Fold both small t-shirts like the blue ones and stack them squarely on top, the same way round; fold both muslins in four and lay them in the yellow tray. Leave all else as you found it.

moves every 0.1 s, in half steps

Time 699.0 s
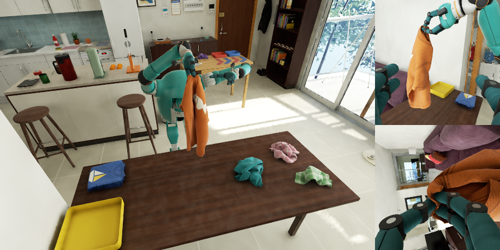C536 R504577460520531407494595531000t500490646i512504647m488504646e432602526 L544609527433486427427500568110t500565646i512437647m488437647e611634637

R505500475 B488500500
R508502477 B489500500
R505500482 B489500501
R501498485 B491500501
R502498488 B492499500
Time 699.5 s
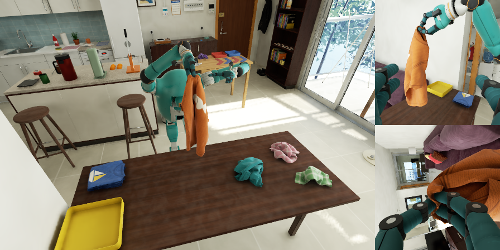C536 R504577460520531407494595531000t500490646i512504647m488504646e434602532 L543609533433486427427500568110t500565646i512437647m488437647e610634643

R503500486 B494499500
R501502489 B495500500
R501500494
B498500500
hold
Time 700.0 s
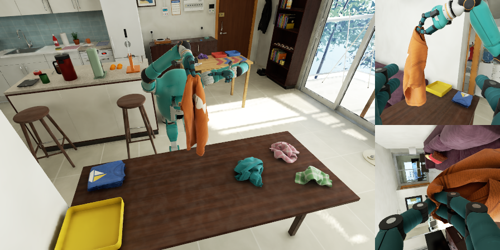C536 R504577460520531407494595530000t500490646i512504647m488504646e435603534 L542609535433486427427500568110t500565646i512437647m488437647e609634645

hold
hold
hold
hold
hold
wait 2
